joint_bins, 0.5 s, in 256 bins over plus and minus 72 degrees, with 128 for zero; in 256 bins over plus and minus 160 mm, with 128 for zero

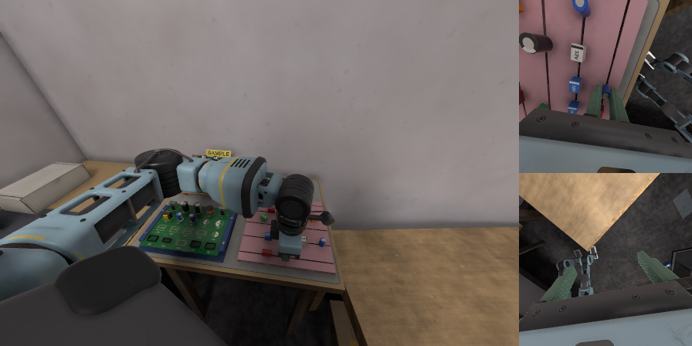R joints 132 80 -74 130 -69 110 -127, 341 -363 218, 0 0 -100, 0 -100 0, 110. L joints 108 34 -87 113 81 -90 12, 447 119 22, 0 0 -100, -91 -41 0, 14. Torso joints 386. Base. Head 32 36. Camera 196 46 472, 69 43 -59, 53 -85 0

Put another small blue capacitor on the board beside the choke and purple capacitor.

128 128 128 128 128 128 128 255 135 130 135 131 137 121 128 17 128 128 128 128 128 128
